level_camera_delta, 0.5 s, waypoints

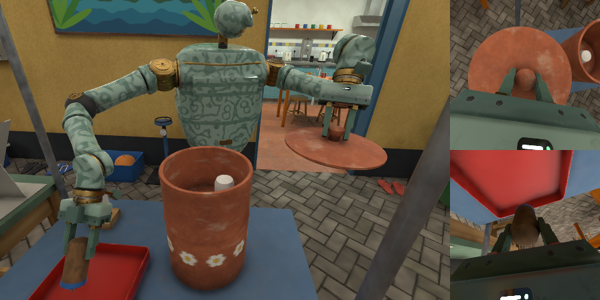R -346 475 383, -10 85 -52, 98 0 -19, 51. L 278 205 516, -20 87 -45, -91 0 41, 37. Base. Camera 628, 1 44 90, 100 -2 0

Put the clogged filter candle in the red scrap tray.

R500544497501500500495 L500498502499500499490 B500500500
